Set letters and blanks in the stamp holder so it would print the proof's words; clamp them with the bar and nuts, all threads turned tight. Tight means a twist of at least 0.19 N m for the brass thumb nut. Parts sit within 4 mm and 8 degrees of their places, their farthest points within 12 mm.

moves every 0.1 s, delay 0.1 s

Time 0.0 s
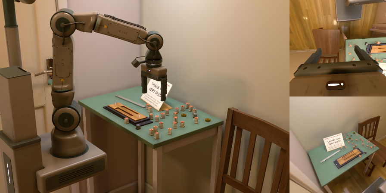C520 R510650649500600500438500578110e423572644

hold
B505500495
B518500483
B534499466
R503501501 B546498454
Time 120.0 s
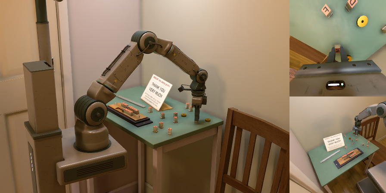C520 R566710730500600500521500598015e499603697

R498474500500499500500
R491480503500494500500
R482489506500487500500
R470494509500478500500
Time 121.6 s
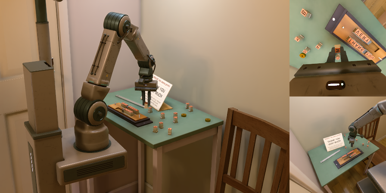C520 R499698750500600500401500512015e471582688

R448500516500463500500
R451501515500465500500
R455501513500468500500
R466501510500475500500
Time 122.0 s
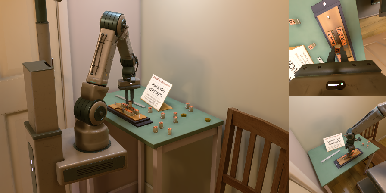C520 R477698756500600500409500459015e466581690

R477501507500483501500
R488501504500492501500
hold
R500500500500500500500
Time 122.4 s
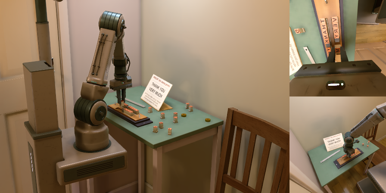C520 R468698759500600500420500440015e464581692

hold
R501501499
R501505499500499500500
R501510499
R501513500
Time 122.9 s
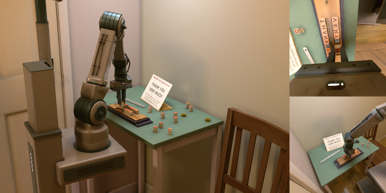C520 R469700759500600500420500440015e465582692

R500513500
R500512499
R501509499
R501507499
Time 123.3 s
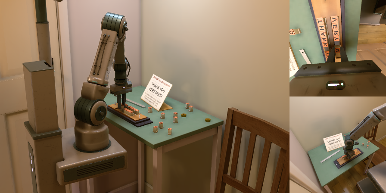C520 R469705759500600500420500440015e466584696

R500505498
R500503498
R501501499
hold
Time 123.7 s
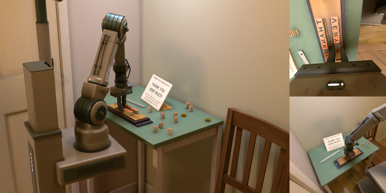C520 R469707758500600500420500440015e467584697

hold
hold
R500500499500500500513
hold
hold
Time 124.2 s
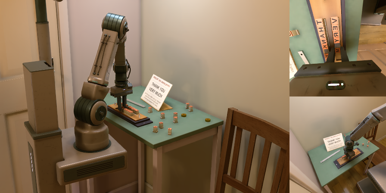C520 R469707758500600500420500440028e467584697

hold
R500494500
R500484500
R504482501
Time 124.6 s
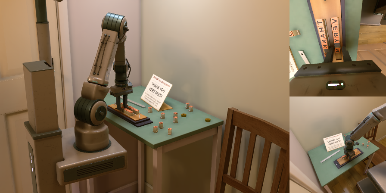C520 R469705758500600500420500440028e467584696

R512490502501501500500
R524497504502503500500
R536498505503504499500
R545497503503505499500
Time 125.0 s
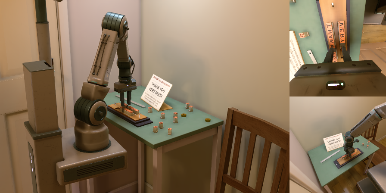C520 R477701759500600502419501442028e467583693

R550497501503505500500
R552497499503506500500
R553498497503506499500
R553499497502506499500
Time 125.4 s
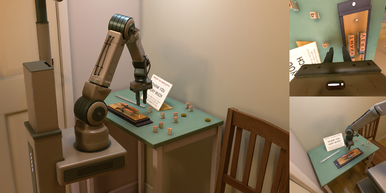C520 R498700759501600507414504449028e475585691

R553499498502506499500
R553500500503506499500
R553500503503506498500
R552501507502505498500
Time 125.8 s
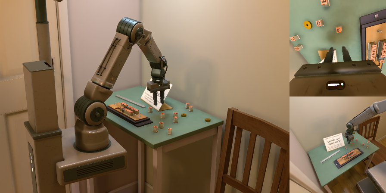C520 R521700759503599510410507457028e484588690

R551502512502505499500
R550503517503506499500
R548504523503506498500
R542504528503506498500
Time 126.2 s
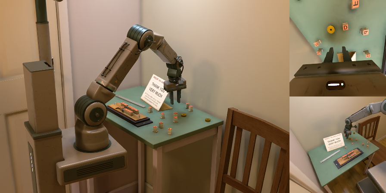C520 R543701765505599513407510465028e495597693

R536504531502505498500
R528503528502504498500
R519503523503503498500
R511501514503502499500
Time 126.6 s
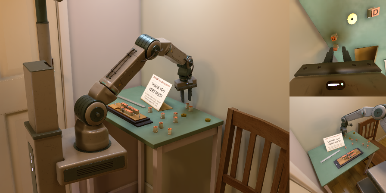C520 R558703777508598515405513472028e503609702

R504500506
hold
hold
hold
R500506500500499500500
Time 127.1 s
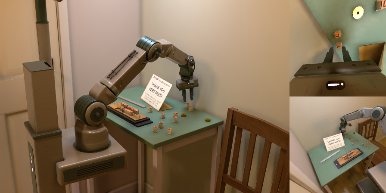C520 R560703779509598517405514473028e504612704

R500512500
R500517500500499500500
R500517500
R499514500
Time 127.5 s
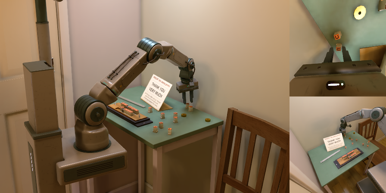C520 R560708780509598517405514472028e505614705

R500509500
R500504499
hold
hold
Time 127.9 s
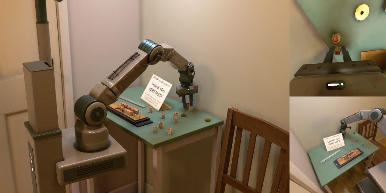C520 R559712779509598517405514472028e506616705

hold
R500500500500499500484
hold
R500501500
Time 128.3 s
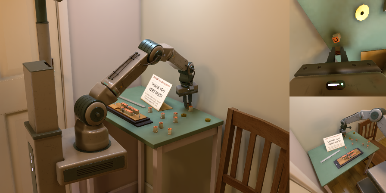C520 R559712779509598518405514471015e506616705

hold
R500499500
R500493500
R500484500
R500476500
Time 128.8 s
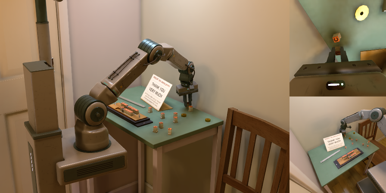C520 R559710779509598517405514471015e506615705

R499474499500502501500
R494482493499507502500
R487492486499515502500
R478496478500525502500
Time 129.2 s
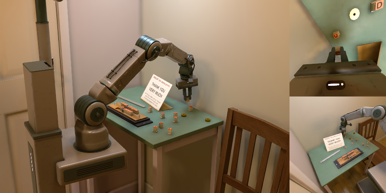C520 R558701777508598516403512478015e503611703

R470495472500533502500
R461495471500539502500
R455496474500543502500
R451496479500545501500
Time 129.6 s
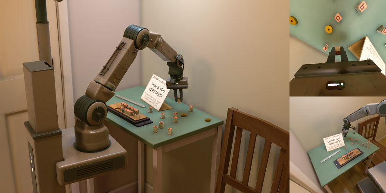C520 R544700766513599511405509528015e491598700

R449496485501545501500
R447497491501544502500
R446498496501544502500
R446499500501545501500
